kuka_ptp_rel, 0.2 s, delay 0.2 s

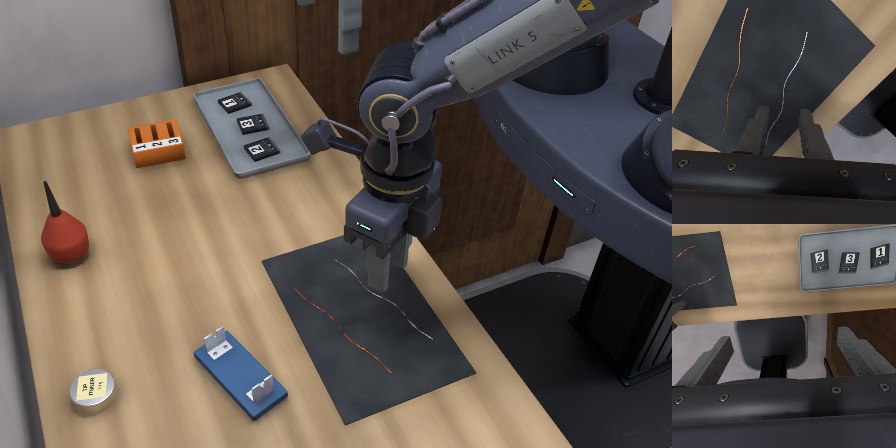R joints -21 21 3 95 -20 73 31, 430 -114 234, 0 0 -100, 0 -100 0, 110. L joints -8 40 8 103 -35 48 -18, 456 113 54, 0 0 -100, -85 -53 0, 32. Torso joints 485. Camera 728 575 631, -30 -66 -69, -91 41 1

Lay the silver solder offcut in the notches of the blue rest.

L: PTP_REL {A1 0.29, A2 1.50, A3 -0.63, A4 0.00, A5 -0.60, A6 -1.61, A7 0.21}
L: GRIP(15.1)
